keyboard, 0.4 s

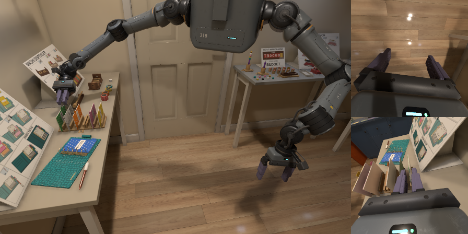R -563 469 839, 15 41 -90, -99 0 -17, 16. L 387 615 504, -11 99 -11, -99 -11 0, 94. Base. Camera 1361, 0 55 83, 100 -1 0

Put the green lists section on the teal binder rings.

R> f29
